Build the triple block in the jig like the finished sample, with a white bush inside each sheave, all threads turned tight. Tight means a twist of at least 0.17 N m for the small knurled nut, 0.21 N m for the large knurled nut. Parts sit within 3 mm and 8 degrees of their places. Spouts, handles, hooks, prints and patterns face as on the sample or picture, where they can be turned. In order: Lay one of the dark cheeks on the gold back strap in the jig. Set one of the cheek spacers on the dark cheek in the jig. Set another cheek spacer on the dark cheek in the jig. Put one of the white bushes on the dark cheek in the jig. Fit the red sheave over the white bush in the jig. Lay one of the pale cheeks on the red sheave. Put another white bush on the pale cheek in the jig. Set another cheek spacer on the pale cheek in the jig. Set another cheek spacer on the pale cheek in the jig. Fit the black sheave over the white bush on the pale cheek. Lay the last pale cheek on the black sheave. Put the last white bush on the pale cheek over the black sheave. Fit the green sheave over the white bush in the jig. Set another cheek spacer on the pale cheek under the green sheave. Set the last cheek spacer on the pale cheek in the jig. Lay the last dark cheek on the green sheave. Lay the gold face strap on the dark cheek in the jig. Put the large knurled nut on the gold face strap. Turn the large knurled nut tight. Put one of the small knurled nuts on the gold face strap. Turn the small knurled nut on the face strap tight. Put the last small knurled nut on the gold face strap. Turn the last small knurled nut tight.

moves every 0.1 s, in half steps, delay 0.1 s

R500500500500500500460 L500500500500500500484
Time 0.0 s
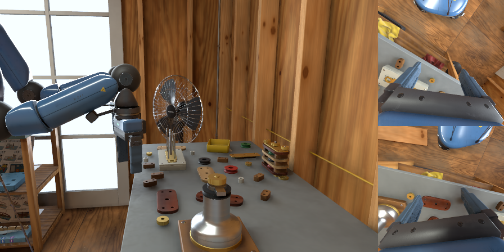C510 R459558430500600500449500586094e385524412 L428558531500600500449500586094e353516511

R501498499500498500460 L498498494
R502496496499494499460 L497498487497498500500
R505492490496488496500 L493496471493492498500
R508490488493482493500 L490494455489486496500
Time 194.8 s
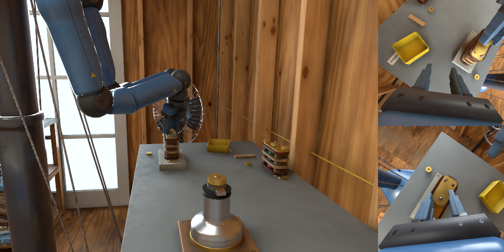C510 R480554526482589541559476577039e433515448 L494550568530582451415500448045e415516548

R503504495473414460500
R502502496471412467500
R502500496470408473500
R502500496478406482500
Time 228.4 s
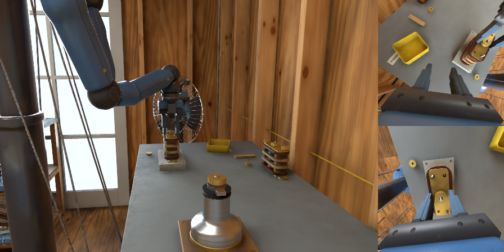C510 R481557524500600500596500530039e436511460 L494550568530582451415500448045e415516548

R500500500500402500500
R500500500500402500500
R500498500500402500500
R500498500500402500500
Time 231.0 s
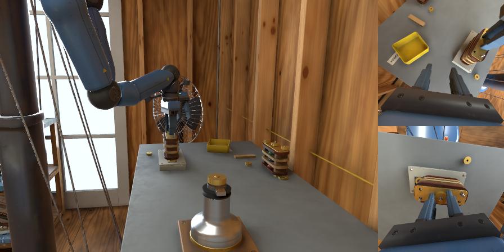C510 R481557524500600500468500595029e436511460 L494550568530582451415500448045e415516548

R500498500500604500500
R500498500500606500500
R500498500500606500500
R500500500500606500500
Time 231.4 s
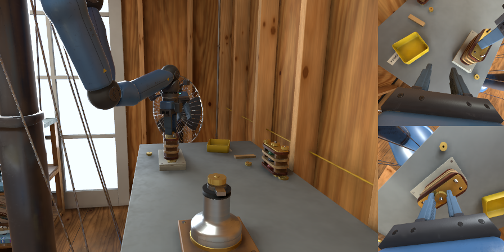C510 R481557524500600500544500590030e436511460 L494550568530582451415500448045e415516548

R500500500500604500500
R500500500500604500500
R500500500500604500500
R500500500500596500500
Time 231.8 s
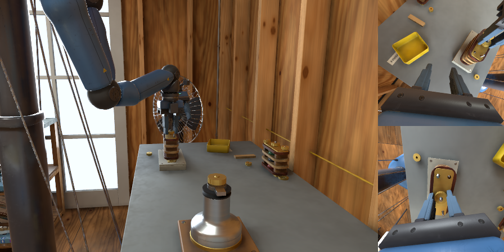C510 R481557524500600500595500531029e436511460 L494550568530582451415500448045e415516548

R500500500500562500500
hold
hold
hold
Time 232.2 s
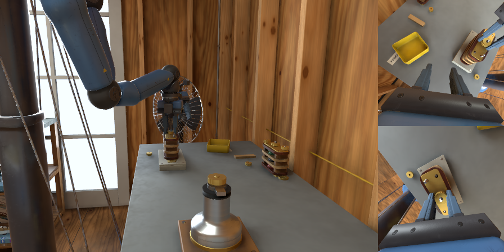C510 R481557524500600500599500485029e436511460 L494550568530582451415500448045e415516548

R500500500500518500500
R500500500500532500510
R500500500500524500500
hold
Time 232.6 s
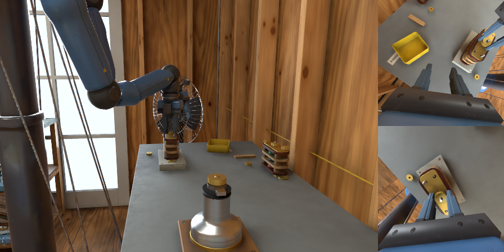C510 R481557525500600500596500472029e436511460 L494550568530582451415500448045e415516548

hold
hold
hold
hold
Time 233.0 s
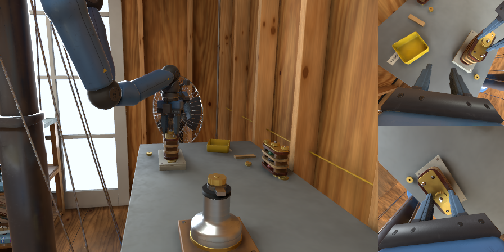C510 R481557524500600500595500470039e436511460 L494550568530582451415500448045e415516548

hold
R500490500 L506502495
R499480499501500499500 L515504487499498499500
R498464494504500496500 L527508476499496499500
R491454487507500496500 L538514464499494499500
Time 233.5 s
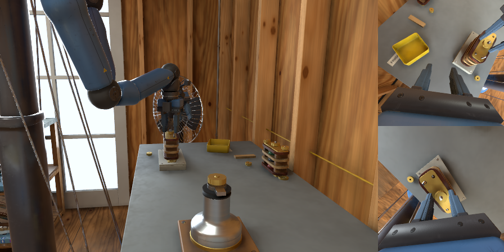C510 R481554524501600501595500470039e435512459 L497550566531582451415500447045e415516548

R477458465512500492500 L550518451500488497500
R460468439516500488500 L562522440499484496500
R443480417515500490500 L574526429496480496500
R433490407510500494500 L581528423495476494500
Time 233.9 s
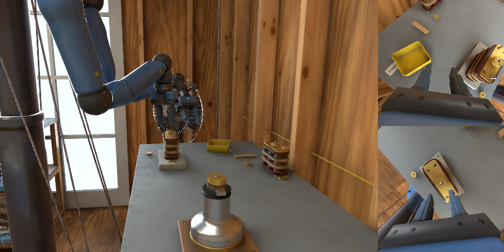C510 R476546517506599509595497469039e429515450 L507555557536581453420501440045e416516546

R432498402 L584530420495472491500
R431500401 L585532422495470491500
R431502401 L587532423495470494500
R432504402494500502500 L585530424495470494500
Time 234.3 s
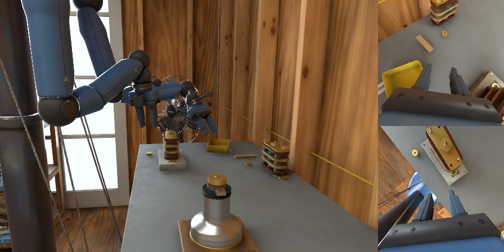C510 R459545493510599514595495469039e409517421 L528563537550577459435501424045e422516542

R436504407491500505500 L584530423493472493500
R443502417493500507500 L583530424495474491500
R453502432494500505500 L577528430496476493500
R463502450494500505500 L568524437496482496500
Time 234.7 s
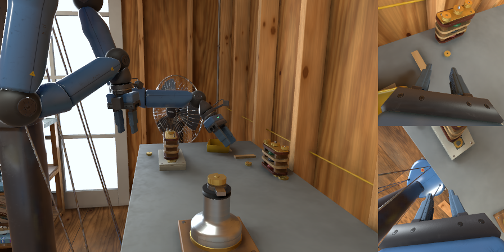C510 R446545473506599510595497469039e397512404 L547569520561573468452501412045e434512538

R476500467 L557518450497488497500
R486500481 L543514462499490499500
R493500493497500500500 L528510475
R499500499 L516506485
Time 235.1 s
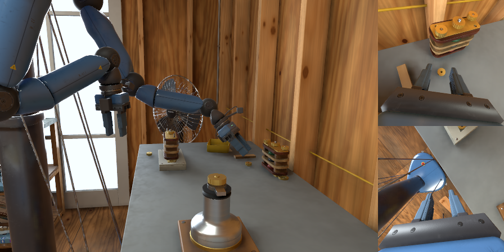C510 R441545467505600508595498469039e394510400 L557573510565571472460500408045e443508534

L507502493500498500500
hold
hold
hold
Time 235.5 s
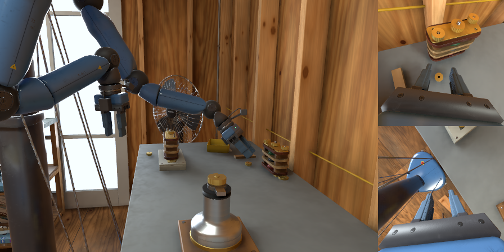C510 R441545467505600507595497469039e394510400 L560574508565571473462500408045e446506533

L499506501
L499516501
L499528501
L500534500
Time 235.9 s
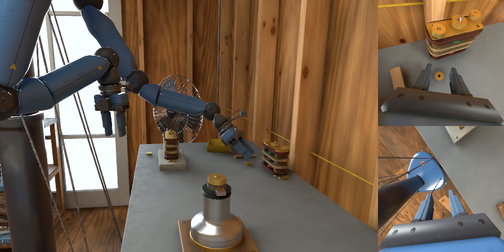C510 R441545467505600507595497469039e394510400 L559578508565571473461500408045e448505533

L500530500
L500520500
L500508500
hold
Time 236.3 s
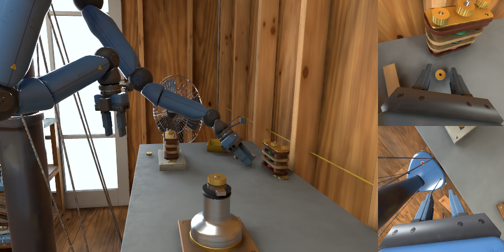C510 R441545467505600507595497469039e394510400 L559583508565571473461500408045e451503532

hold
L499500501500500500469
hold
hold
hold
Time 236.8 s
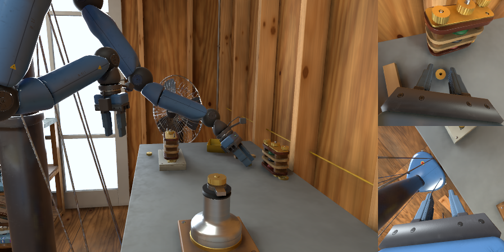C510 R441545467505600507595497469039e394510400 L559583509565571473461500408025e451503532

hold
hold
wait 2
L500492500
L499484499
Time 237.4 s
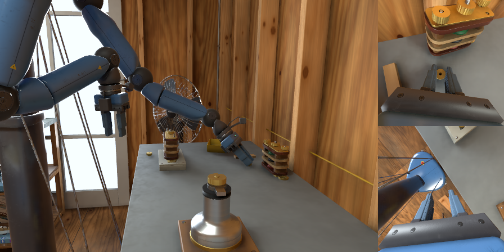C510 R441545467505600507595497469039e394510400 L559583509565571473461500408024e451503532

L499470499
L499456499500502500500
L495440497500504506500
L489430496501504510500
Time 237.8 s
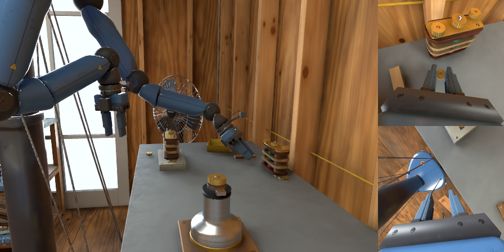C510 R441545467505600507595497469039e394510400 L559573508563572472460499408024e445507533

L482428495502502511500
L479428492502504511500
L479440492499504508500
L483454493500502506500
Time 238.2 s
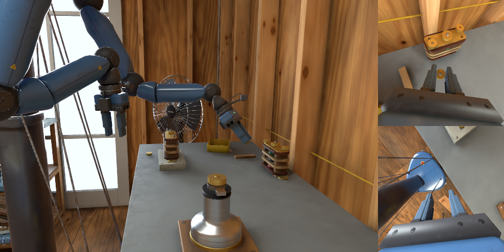C510 R441545467505600507595497469039e394510400 L554558507557577471458497409024e442509533

L488470495
L492482497
L496492498
hold
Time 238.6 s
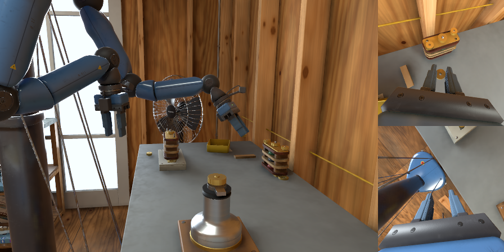C510 R441545467505600507595497469039e394510400 L552553506556578471458497409024e440509533

hold
hold
B495504500
B487510500
B478517500
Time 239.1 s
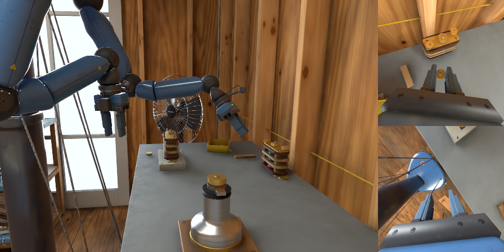C510 R439546468504600507595498469039e392510402 L551554507555578471458497409024e438509535

B470523500
L490492506 B465527500
B462529500
B463529500
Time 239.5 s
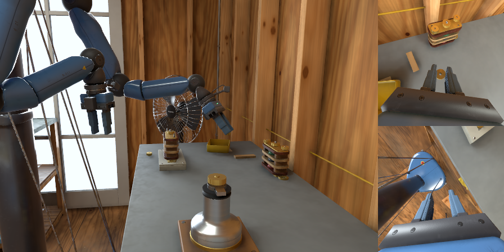C510 R424545476505600507595497469039e380510408 L536553516556578471458497409024e426509541

B466527500
B471523500
B477517500
B485511500
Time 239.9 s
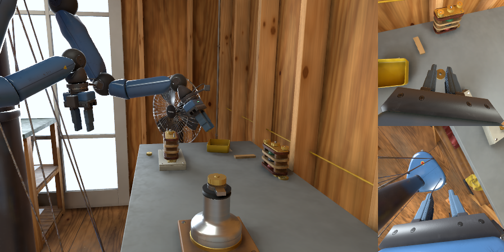C510 R408545486505600506595497469039e363510418 L519553525556578471458497409024e409509551

hold
hold
hold
hold
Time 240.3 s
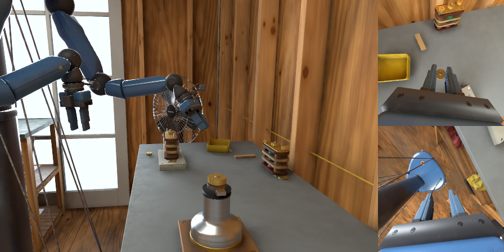C510 R406545487505600507595497469039e359510420 L517553526556578471458497409024e405509553

hold
L494496502500500500500
hold
hold
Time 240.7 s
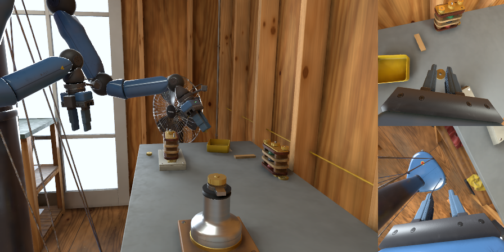C510 R406545487505600507595497469039e359510420 L517553526556578471458497409024e405509553

hold
hold
L496500501
L483496505
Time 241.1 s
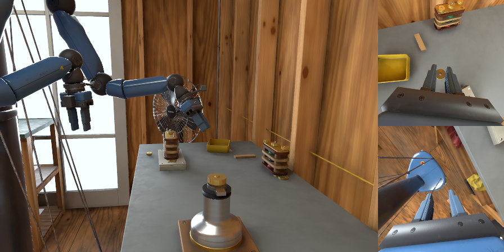C510 R406545487505600507595497469039e359510420 L517553526556578471458497409024e405509553

L467494511500500497500
L454490514499498496500
L438490518499498493500
L427490520499498490500
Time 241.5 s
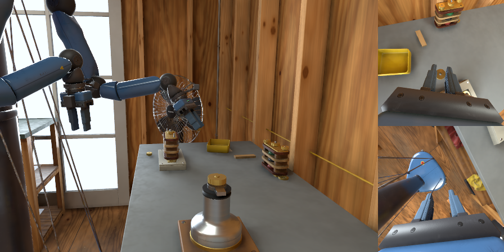C510 R406545487505600507595497469039e359510420 L509552529558577472459497409024e398512554

L422490521499496490500
L424488519498496491500
L435490517499498493500
L451492514499500496500
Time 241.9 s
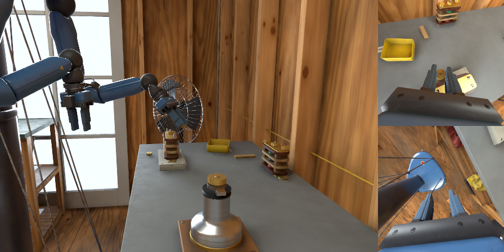C510 R406545487505600507595497469039e359510420 L492549533564572472461499408024e378517557

L468496509
L481498506500500500500
L491500502
L497500500
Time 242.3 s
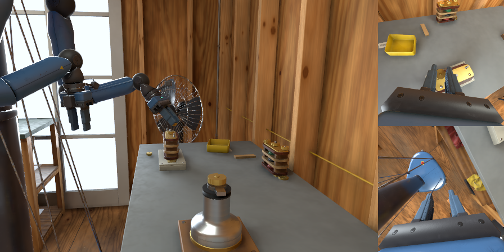C510 R406545487505600507595497469039e359510420 L485548535565571472461500408024e369518558

hold
hold
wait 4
L493500501
L487500501
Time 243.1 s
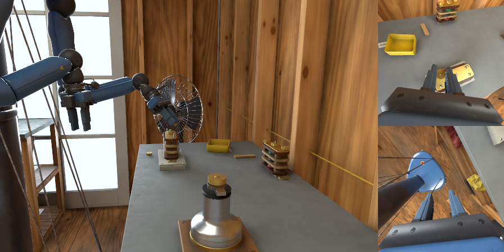C510 R406545487505600507595497469039e359510420 L485548535565571472461500408024e368518558

L477502501
L470504502
L474508501500498497500
L482512500
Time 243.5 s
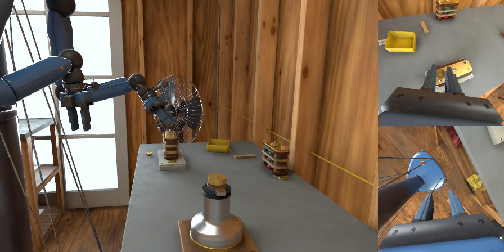C510 R406545487505600507595497469039e359510420 L481549535565571472461500408024e364518559

L491514502500500500500
L499516501
L500514500
L500510500
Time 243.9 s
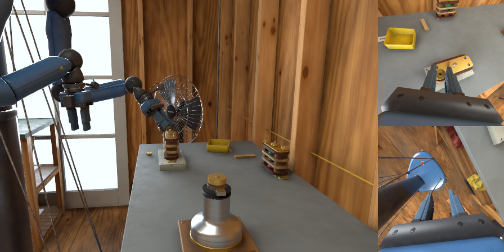C510 R406545487505600507595497469039e359510420 L478552536565571473461500408024e361518559

hold
hold
L500500500500500500510
hold
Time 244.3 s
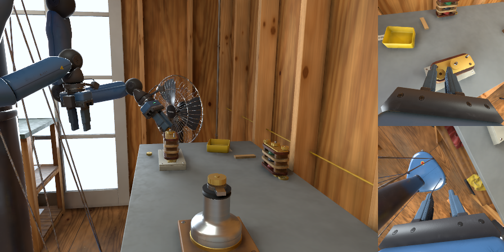C510 R406545487505600507595497469039e359510420 L478554535565571473461500408024e361518559

hold
hold
hold
hold
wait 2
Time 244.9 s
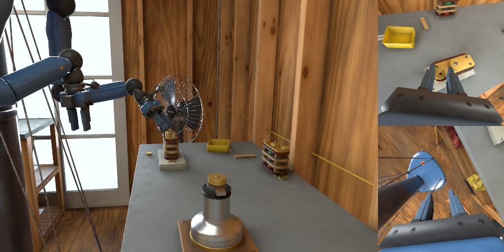C510 R406545487505600507595497469039e359510420 L478554536565571473461500408034e361518559

L500500500501500501500
L499500501504500510500
L499502501509502522500
L497508500519506542500
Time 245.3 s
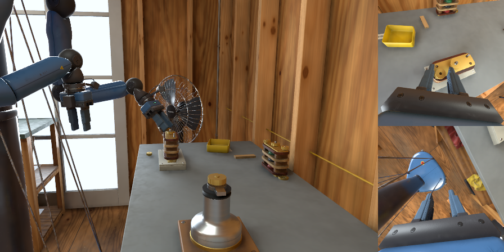C510 R406545487505600507595497469039e359510420 L478554536561575474461500408034e364518559

L496510501527506561500
L496508504533504570500
L494506502531500568500
L494500502524498551500
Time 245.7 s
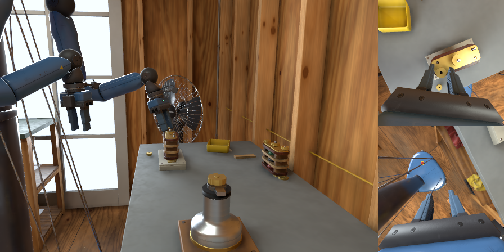C510 R406545487505600507595497469039e359510420 L477556536521597491458500409034e391515554

L494496502515496532500
L494498502506496516500
L497498500
hold
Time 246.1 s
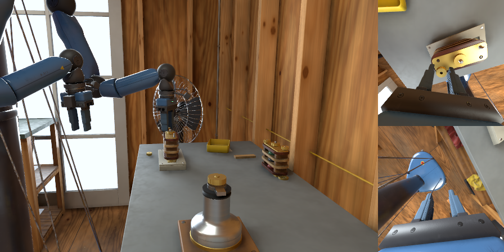C510 R406545487505600507595497469039e359510420 L476556537500600500460500408034e399512552

hold
hold
hold
hold
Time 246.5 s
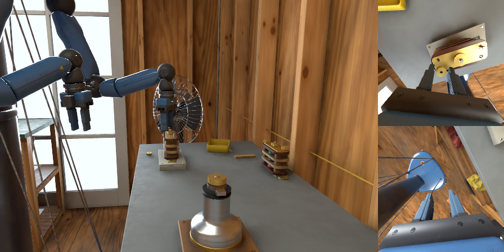C510 R406545487505600507595497469039e359510420 L476556537500600500460500408034e399512552

L500502500
hold
hold
hold
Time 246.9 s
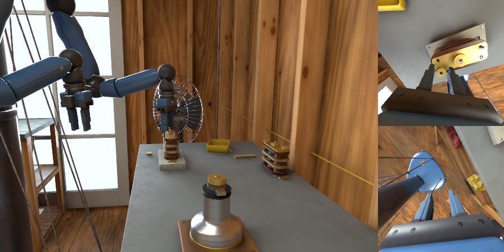C510 R406545487505600507595497469039e359510420 L476556536500600500460500408034e399512552

L500498500500500500486
hold
L500500500
hold
hold
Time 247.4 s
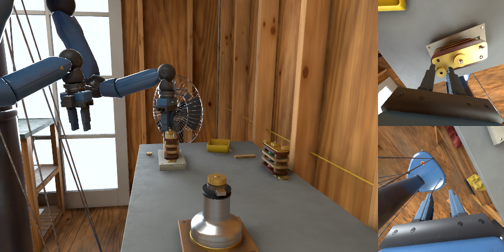C510 R406545487505600507595497469039e359510420 L476556536500600500460500408024e399512552

hold
L500500500500524500500
L499500501500566500495
L499500501500592500500
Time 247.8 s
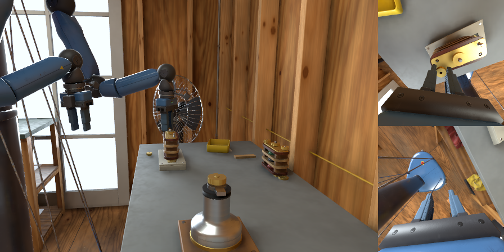C510 R406545487505600507595497469039e359510420 L476556536500600500447500415024e399512552

L499500501500600500500
L499500501500602500500
L499500501500602500500
L499500501500600500500
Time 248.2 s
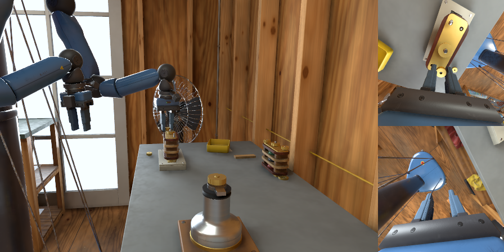C510 R406545487505600507595497469039e359510420 L476556536500600500401500485024e399512552

L499500501500600500500
L499500501501602499500
L499500501500602500500
L499500501500602500500
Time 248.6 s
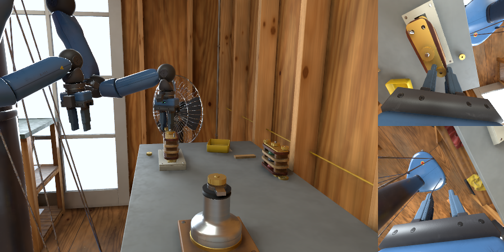C510 R406545487505600507595497469039e359510420 L476556536500600500414500551024e399512552

L499500501500602500500
L499500501500602500500
L499500501500602500500
L499500501500602500500
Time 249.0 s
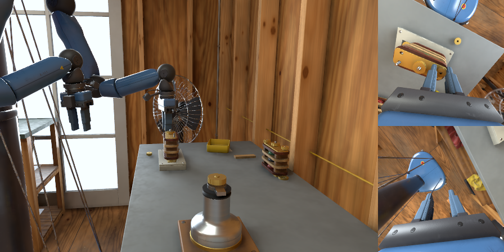C510 R406545487505600507595497469039e359510420 L476556536500600500475500597024e399512552

L499500501500600500500
L499500501500602500500
L499500501500602500500
L499500501500602500500
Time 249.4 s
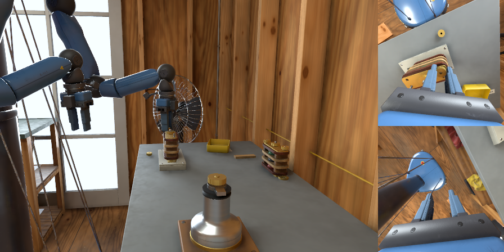C510 R406545487505600507595497469039e359510420 L476556536500600500550500587024e399512552

L499500501500602500500
L499500501500602500500
L499500501500602500500
L499500501500602500500
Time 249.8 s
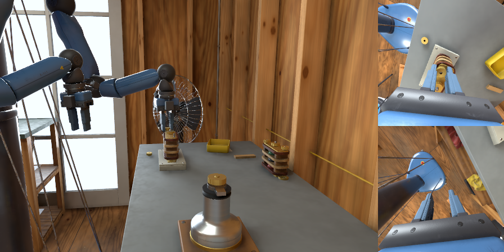C510 R406545487505600507595497469039e359510420 L476556536500600500599500517024e399512552

L499500501500600500500
L499500501500600500500
L499500501500602500500
L499500501500602500500
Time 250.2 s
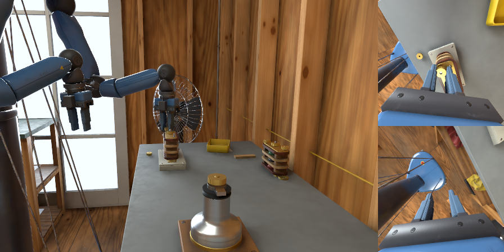C510 R406545487505600507595497469039e359510420 L476556536500600500587500451024e399512552

L499500501500602500500
L499500501500602500510
L499500501500602500500
L499500501500578500500
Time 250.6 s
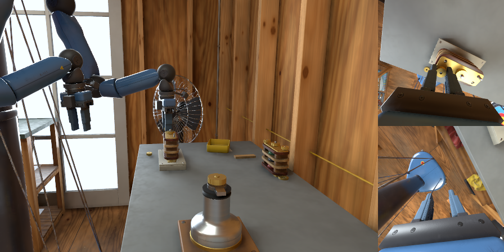C510 R406545487505600507595497469039e359510420 L476556536500600500528500404024e399512552

L499500501500536500500
L500498500500484500500
L501498499500432500500
L501498499500400500500
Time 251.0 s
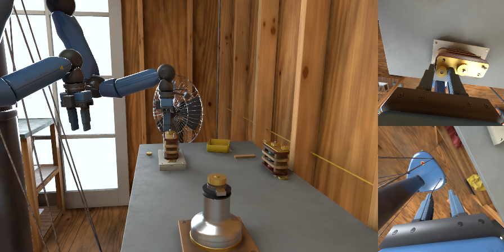C510 R406545487505600507595497469039e359510420 L476556537500600500526500403034e399512552

L500500500500392500500
L500500500500392500500
L500500500500392500500
L500498500500392500500
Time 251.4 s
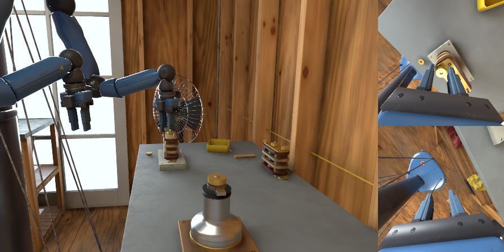C510 R406545487505600507595497469039e359510420 L476556536500600500584500445034e399512552

L500498500500390500500
L500500500500390500500
L500500500500392500500
L500500500500392500500
